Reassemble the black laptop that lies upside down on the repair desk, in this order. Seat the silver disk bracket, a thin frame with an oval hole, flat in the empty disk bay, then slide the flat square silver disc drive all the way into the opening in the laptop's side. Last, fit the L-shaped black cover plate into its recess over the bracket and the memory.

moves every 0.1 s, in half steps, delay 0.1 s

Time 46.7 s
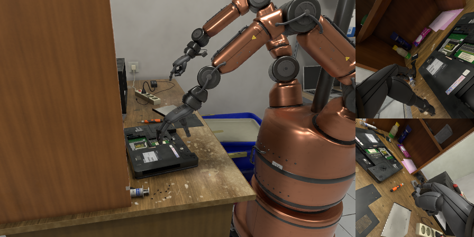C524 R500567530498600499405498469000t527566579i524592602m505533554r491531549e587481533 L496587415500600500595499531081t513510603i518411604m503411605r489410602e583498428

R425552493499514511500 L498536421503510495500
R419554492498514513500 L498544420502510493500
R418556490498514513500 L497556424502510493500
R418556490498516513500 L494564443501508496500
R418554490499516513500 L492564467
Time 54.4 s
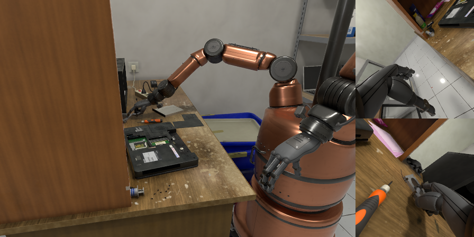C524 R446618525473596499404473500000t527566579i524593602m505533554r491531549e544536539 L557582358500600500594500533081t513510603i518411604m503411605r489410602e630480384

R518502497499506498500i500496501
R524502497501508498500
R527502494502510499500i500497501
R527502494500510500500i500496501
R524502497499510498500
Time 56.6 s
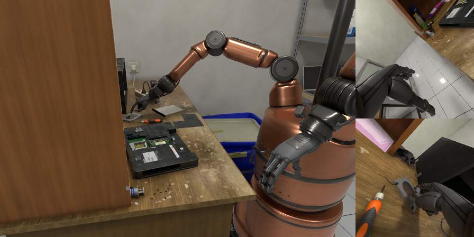C524 R449612526484599505406483528000t527566579i524591602m505533554r491531549e544526533 L557582358500600500594500533081t513510603i518411604m503411605r489410602e630480384

R462482511495526483500
R467486508494522485500
R477490507495516491500
R487494506496510495500
R495496504
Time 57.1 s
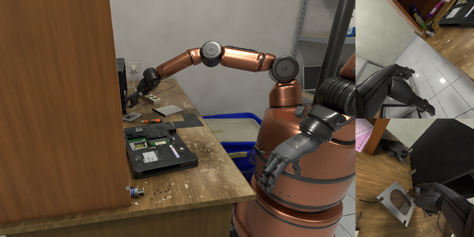C524 R441608528497600502412496548000t527566579i524592602m505533554r491531549e538537526 L557582358500600500594500533081t513510603i518411604m503411605r489410602e631481384

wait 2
R500498500
Rt500494507i499500501m500501500
Rt498477519i495499501m500501502r500501501
Rt492448527i492498502m500501504r500501503
Rt488438519i492497501m500502507r500502505
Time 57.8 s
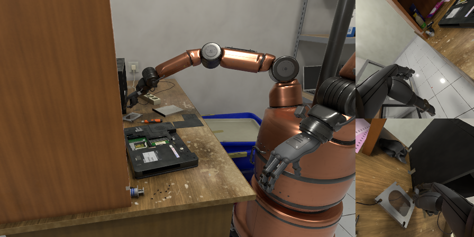C524 R441608529497600501413497549000t527560586i522592602m505534554r491531549e538539525 L557582358500600500594500533081t513510603i518411604m503411605r489410602e631481384

Rt488445506i494497501r500502505
Rt491465497
Ri498499500m500501502
Rt498493498i499500500
hold
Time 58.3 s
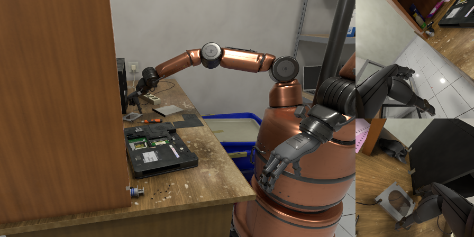C524 R441608529497600501413497549060t513490604i513589604m505536562r491534555e538539525 L557582358500600500594500533081t513510603i518411604m503411605r489410602e631481384

hold
hold
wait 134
R497506505499498498500t500503501i500497501
R496514509499494496500
R498522509
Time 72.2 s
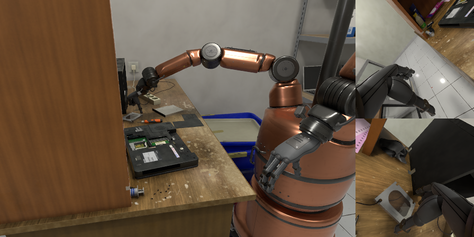C524 R440608529498600501412498548060t513490603i513589604m505536562r491534555e537540525 L557582358500600500594500533081t513510603i518411604m503411605r489410602e631481384

R499526504
R501524502500498500500
R501520502
R500510500
hold
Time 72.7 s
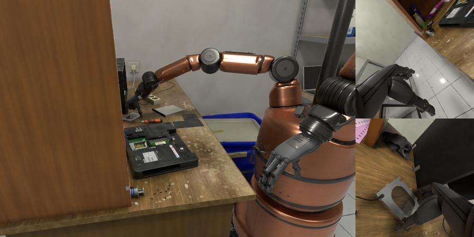C524 R440614530499600501411499546057t513492604i513586605m505536562r491534555e537546525 L557582358500600500594500533081t513510603i518411604m503411605r489410602e631481384

hold
Rt500507501i500494501
Ri500493501
Rt500506500i500494500
Rt500503500i500496500
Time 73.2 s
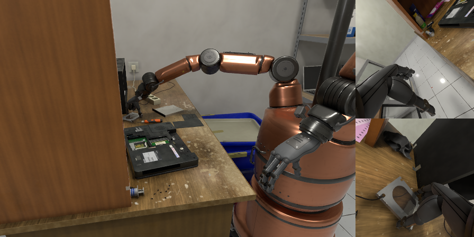C524 R440615530499600501411499546048t513498605i513581606m505536562r491534555e537546525 L557582358500600500594500533081t513510603i518411604m503411605r489410602e631481384

Rt500501500i500498500
Rt500507501i500493501m501500499r500500499
Rt500513502i500487502m501500497r500500497
Rt500515501i500486501
Rt500515501i500485501m500500497
Rm500500497r500500498
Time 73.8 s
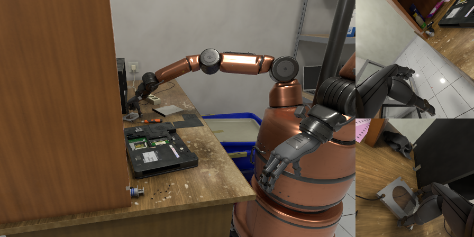C524 R440615530499600501411499546045t513500605i512578606m506536559r491534552e537546525 L557582358500600500594500533081t513510603i518411604m503411605r489410602e631481384

Rr500500498
Rm500500497r500500498
hold
Rm500500497r500501498
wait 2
R500492500m500501499r500501498
R500482500
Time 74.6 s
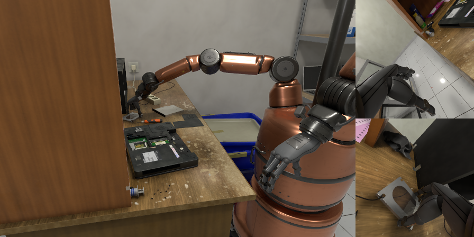C524 R440615530499600501411499546045t513500605i512578606m506536554r491535549e537546525 L557582358500600500594500533081t513510603i518411604m503411605r489410602e631481384

R498474501
R498472501
R498474501
R499478498
hold
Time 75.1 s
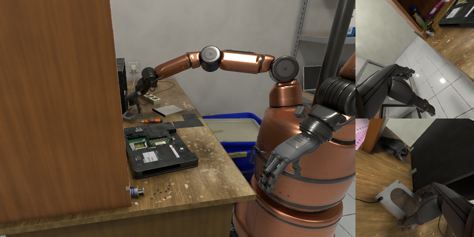C524 R439609530499600501411499546046t513500605i512578606m506537553r491536547e537543525 L557582358500600500594500533081t513510603i518411604m503411605r489410602e631481384

R500496500
hold
hold
hold
hold
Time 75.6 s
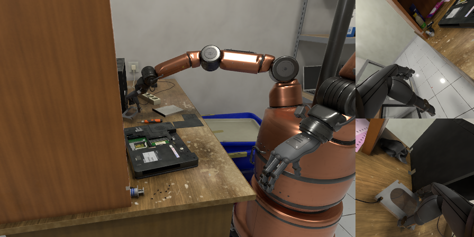C524 R439608530499600501411499546046t513500605i512578606m506537553r491536547e537542525 L557582358500600500594500533081t513510603i518411604m503411605r489410602e631481384

hold
R499498490
R500500477
R498500465
R496500457
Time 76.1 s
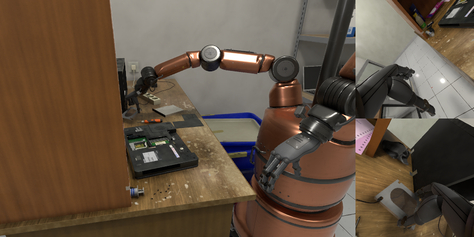C524 R439608526499600501411499546046t513500605i512578606m506537553r491536547e537542523 L557582358500600500594500533081t513510603i518411604m503411605r489410602e631481384

R495502454
R497502453
R497500455
R496500457
R500502456
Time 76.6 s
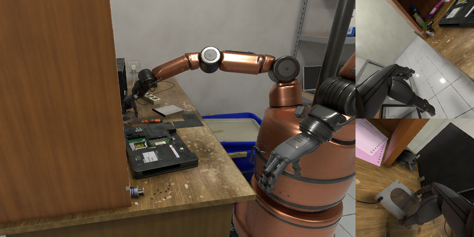C524 R438608514499600501411499545046t513500605i512578606m506537553r491536547e535543517 L557582358500600500594500533081t513510603i518411604m503411605r489410602e631481384

R505502459
R509498472t499515500i502485500m500501499r500501500
R510498483
R509500487
R507500490
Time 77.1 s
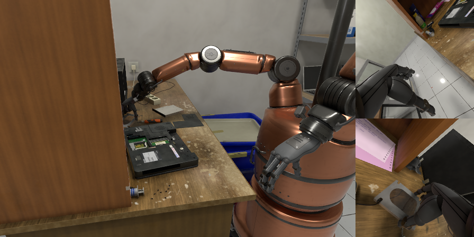C524 R440609506499600501411499546046t511499605i514578606m506538552r491536547e535541513 L557582358500600500594500533081t513510603i518411604m503411605r489410602e631481384

R507498490
R508498491t502515501i500486501
R505498494
hold
hold
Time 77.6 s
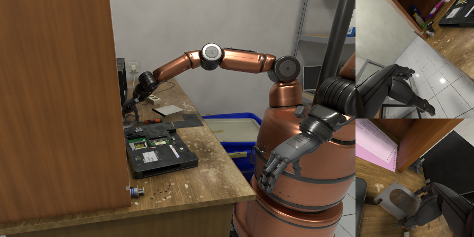C524 R441609504499600501411499546046t512500605i513579606m506538552r491537547e535539513 L557582358500600500594500533081t513510603i518411604m503411605r489410602e631481384

hold
hold
R504500499
R505500496
R505498496
R505498494
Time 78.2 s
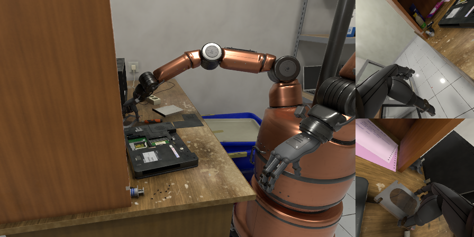C524 R442609503499600501411499545046t512500605i513578606m506538552r491537547e535538513 L557582358500600500594500533081t513510603i518411604m503411605r489410602e631481384

hold
Rt503515501
hold
hold
hold
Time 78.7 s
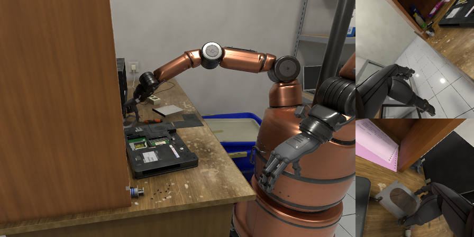C524 R442609503499600501411499546046t514500605i513579606m506538552r491537547e536537513 L557582358500600500594500533081t513510603i518411604m503411605r489410602e631481384

Rt500514500i500485500
R501496498
R502492491
R501484489
R500474494t499516501
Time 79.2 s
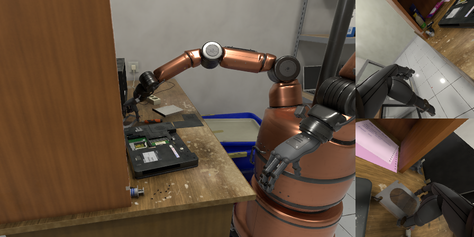C524 R442608502499600501411499546047t514499605i513578605m506538552r491537547e536537513 L557582358500600500594500533081t513510603i518411604m503411605r489410602e631481384

R501466498
R501464498
R500466500
R500472500
R500480500
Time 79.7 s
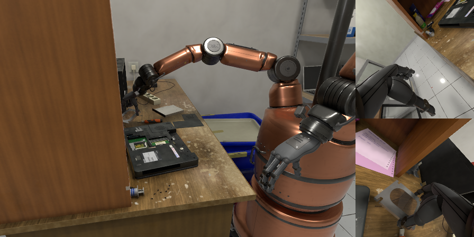C524 R442599501499600501411499546046t513499605i513578605m506538552r491537547e537533513 L557582358500600500594500533081t513510603i518411604m503411605r489410602e631481384

R502490499
hold
hold
hold
hold
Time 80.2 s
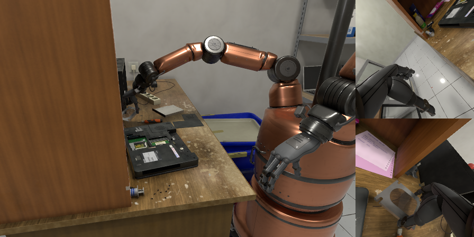C524 R443597501499600501411499545046t513499605i513578605m506538552r491537547e537531513 L557582358500600500594500533081t513510603i518411604m503411605r489410602e631481384

R502500491498496501500
R507498479498492501500
R512496463499482502500
R517496445497474503500e509470502
R522496433494468502500
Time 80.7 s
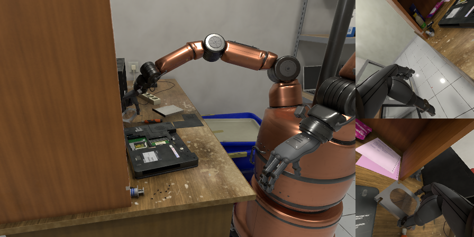C524 R444597495498600499407499536046t513499605i513578605m506538552r491537547e538529514 L557582358500600500594500533081t513510603i518411604m503411605r489410602e631481384

R523496429492464502500
R524498426492464500500
R524496426494464500500
R524496424494464500500
R524496424494464500500
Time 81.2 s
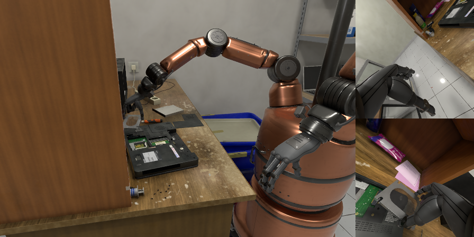C524 R451596473499600492400499500046t513499605i513578605m506538552r491537547e539524515 L557582358500600500594500533081t513510603i518411604m503411605r489410602e630480384

R523496427494464500500
R523498427492464500500
R520506434494468500500
R518516441494472500500
R512522463496482499500
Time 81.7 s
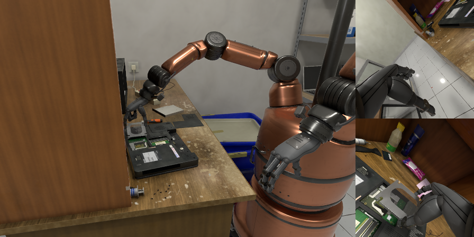C524 R457597455502599487404498472046t513499605i513578605m506538552r491537547e538527514 L557582358500600500594500533081t513510603i518411604m503411605r489410602e630480384

R506524486
R501514498
hold
hold
hold
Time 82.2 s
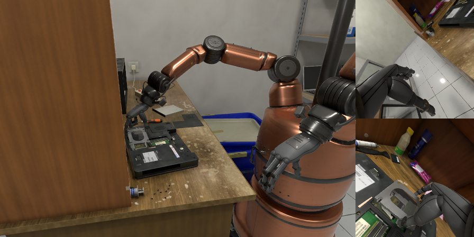C524 R458601452503599486406498467046t513499605i513578605m506538552r491537547e537531513 L557582358500600500594500533081t513510603i518411604m503411605r489410602e630480384

hold
R501502502
R501506502
R501510502501500498500
R501510502
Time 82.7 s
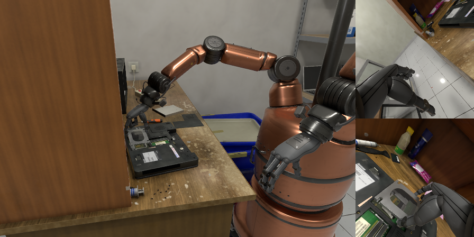C524 R458602452503599486406498467046t513499605i513578605m506538552r491537547e537531513 L557582358500600500594500533081t513510603i518411604m503411605r489410602e630480384

R502510499
R502512499
R502512499
R500510500
R500510500
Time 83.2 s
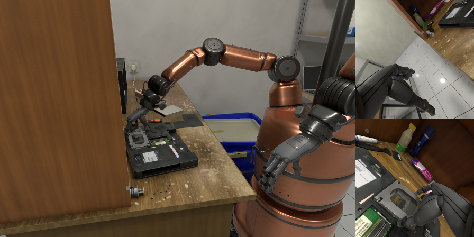C524 R458605452504599486406499467046t513499605i513578605m506538552r491537547e536533513 L557582358500600500594500533081t513510603i518411604m503411605r489410602e630480384

R501510502
R501510502
hold
hold
hold
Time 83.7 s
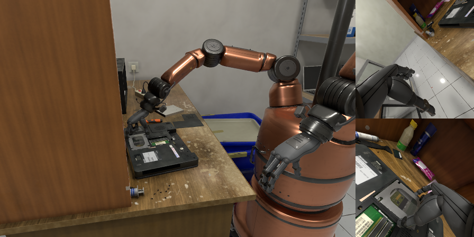C524 R458607452504599486406499467046t513499605i513578605m506538552r491537547e536535513 L557582358500600500594500533081t513510603i518411604m503411605r489410602e630480384

Rt500508501i501492501
Rt500501500i500499500
Rt500498500i500502500
Rt500496500i499504500
Rt500494500i500507500m500499502r500499502
Rm500499505r500498505
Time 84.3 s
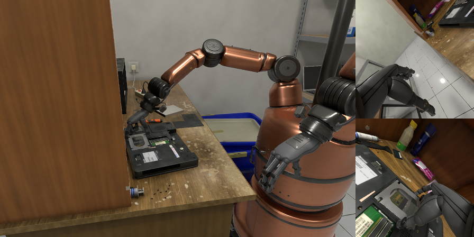C524 R458607452504599486406499467051t513497605i513581605m506538552r491537547e536535513 L557582358500600500594500533081t513510603i518411604m503411605r489410602e630480384

Rt500498500r500498505
Rm500500505r500498505
R500496500t500499500m500500505r500499504
R501486502
R499470511t500497499i500502499m500499503
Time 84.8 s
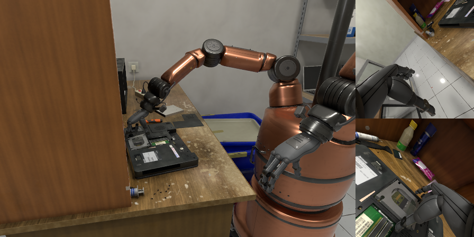C524 R458607452504599486406499467057t512493604i513586605m506537559r491534554e536534513 L557582358500600500594500533081t513510603i518411604m503411605r489410602e630480384

R497452526r500500501
R493454548502502501500i500503499
R490476572506504505500
R486498589506504507500i500501500
R485508594507504508500
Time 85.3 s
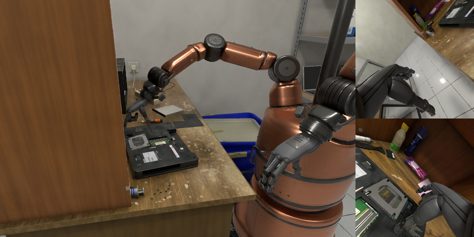C524 R456598465501599489405498469061t512490603i513590603m506536562r491534555e539529522 L557582358500600500594500533081t513510603i518411604m503411605r489410602e630480384

R486512596507506508500
R485514594506506507500
R486512589508506506500
R488510581506506507500e509498524
R492508565506504505500
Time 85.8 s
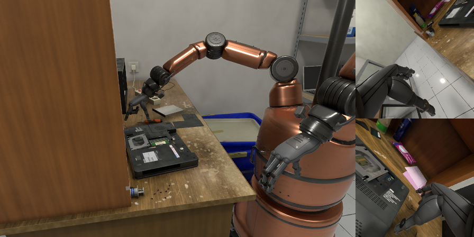C524 R452601488494600495404493473061t512490603i513589604m506536562r491534555e542529531 L557582358500600500594500533081t513510603i518411604m503411605r489410602e630480384

R494506543503502503500
R495502524502502501500
R498500509
hold
hold
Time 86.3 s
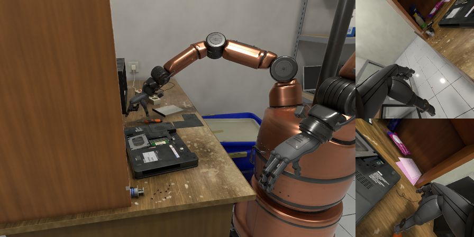C524 R450603499492600498403492475061t512490603i513589604m506536562r491534555e543529534 L557582358500600500594500533081t513510603i518411604m503411605r489410602e630480384

hold
Rt512505502i501504498m499500504r500500501
Rt538530498i503513494m499506523r500498511
Rt550556485i507525485m498539543r498518538
Rt537575468i508526481m499577530r495560542
Rt504572460i506520482m501585502r494586516
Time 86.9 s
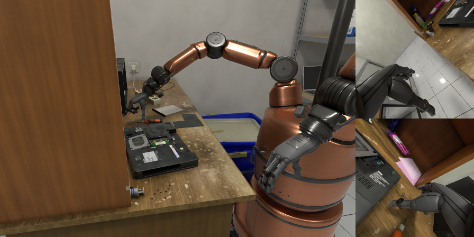C524 R450603499492600498403492475042t557525598i517606595m505553598r491537581e543529534 L557582358500600500594500533081t513510603i518411604m503411605r489410602e630480384

Rt485548472i504510490m499559481
Rt484523487i502504495
Rt490506499i501499500m499501499r500508494
Rt493496507i502490508m499461518r501482511
Rt490489512i502487511m500419504r504437511
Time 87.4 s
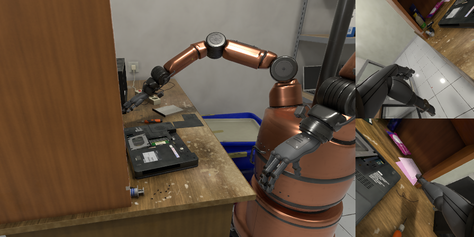C524 R450603499492600498403492475024t550584565i522616587m504624590r485617587e543529534 L557582358500600500594500533081t513510603i518411604m503411605r489410602e630480384

Rt483485512i502484511m501414466r506416479
Rt481487508i501487507m501446449r505436451
Rt486491505r503472455
Rt494496501i500495502
Rt499498500i500496501m500500495r500500494
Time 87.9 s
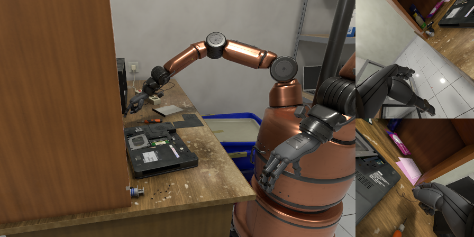C524 R450603499492600498403492475000t528567580i524595601m505534557r492531555e543529534 L557582358500600500594500533081t513510603i518411604m503411605r489410602e630480384

R500500500t500499500i500497501r500501496
R502510499t500499500
R502522501r500501498
R502540501
R502554501
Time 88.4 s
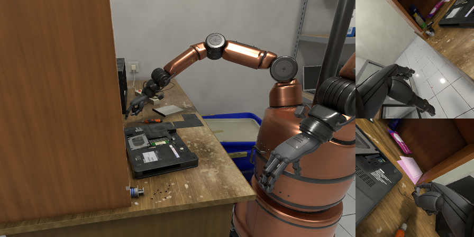C524 R451606499492600498403492475000t528566579i524592602m505534554r492532550e543530534 L557582358500600500594500533081t513510603i518411604m503411605r489410602e630480384

R502550501
R502538501
R502524501
R501514502
R496506509500502500500
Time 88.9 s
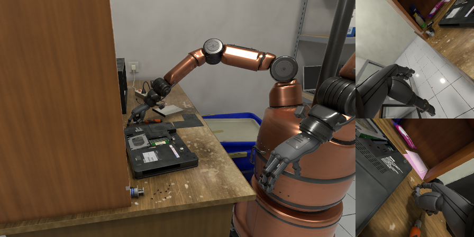C524 R451617499492600498403492475000t528566579i524592602m505534554r492532550e541536533 L557582358500600500594500533081t513510603i518411604m503411605r489410602e630480384

R493502519500504500500
R487500529500506500500
R483500536500510500500
R484500538500510500500
R483500536500510500500
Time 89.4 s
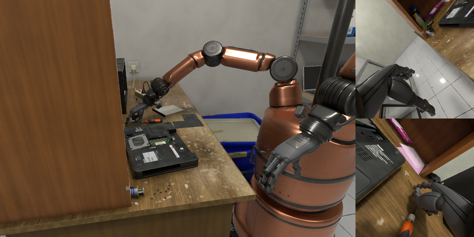C524 R447617507492600498402492482000t528566579i524593602m505534554r492532550e541539535 L557582358500600500594500533081t513510603i518411604m503411605r489410602e630480384

R482500539500510500500
R483500536500510500500
R487500533500508500500
R489498526500508500500
R494500514
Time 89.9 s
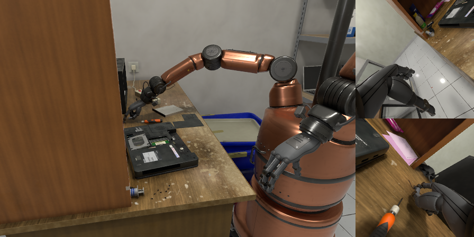C524 R444617516492600499401491489000t528566579i524593602m505534554r492532550e541543536 L557582358500600500594500533081t513510603i518411604m503411605r489410602e630480384

hold
Ri499499501
hold
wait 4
R498502501i500499500
hold
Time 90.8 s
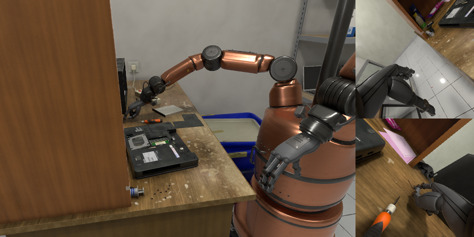C524 R443617517491600499401491491000t528566579i524592602m505534554r492532550e541544536 L557582358500600500594500533081t513510603i518411604m503411605r489410602e630480384

hold
hold
R502492499
R501482498i500501500
R502466491
R507454481
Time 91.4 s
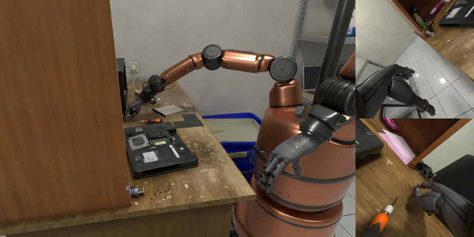C524 R443615516492600499401492491000t528566579i524592602m505534554r492532550e541543536 L557582358500600500594500533081t513510603i518411604m503411605r489410602e630480384

R517442464500498500500
R531440447500496500500
R545458433502494499500
R554482422501492498500e513432471
R560494418499490496500
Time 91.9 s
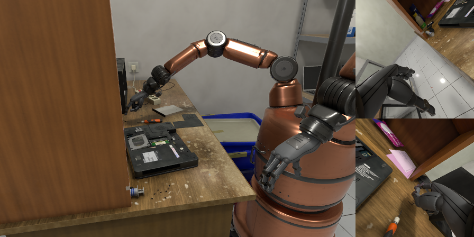C524 R452602500492600499401492486000t528566579i524593602m505534554r492532550e544524532 L558582358500600500594500533081t513510603i518411604m503411605r489410602e630480384

R562498418499490496500
R564500419501488498500
R562502418501490498500
R553510424499492498500
R543518433499494498500
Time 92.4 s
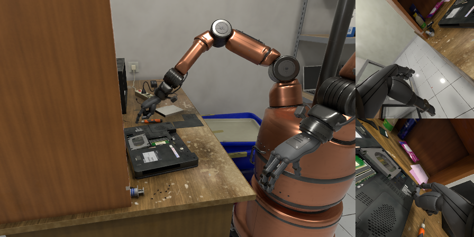C524 R467603480494600499403494477000t528566579i524593602m505534554r492532550e546515526 L557582358500600500594500533081t513510603i518411604m503411605r489410602e630480384

R528520452499496498500
R514516471
R504510486
hold
hold
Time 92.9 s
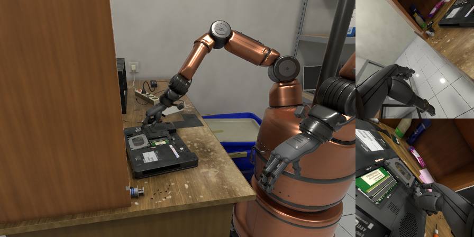C524 R473607471495600499403495475000t528566579i524593602m505534554r492532550e544516522 L557582358500600500594500533081t513510603i518411604m503411605r489410602e631480384

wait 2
R498504494
R497508488
R496508487
R497504488
R500502492
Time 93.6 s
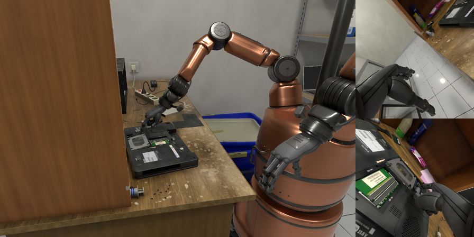C524 R472608469495600499403495475000t528566579i524593602m505534554r492532550e543518520 L557582358500600500594500533081t513510603i518411604m503411605r489410602e631480384

R500500494e496508501
R501500496
hold
hold
hold
